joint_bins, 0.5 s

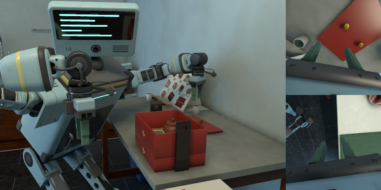R joints -3 114 58 119 115 -96 -13, 411 -337 191, 1 0 -100, 88 -48 1, 41. L joints 136 91 -82 108 97 -110 16, 385 526 142, 0 -1 -100, -3 -100 1, 66. Torso joints 302. Base. Camera 955 -837 479, -55 81 -22, 83 56 1

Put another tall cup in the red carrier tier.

128 128 128 128 128 128 128 94 140 156 108 89 105 133 51 153 128 128 128 128
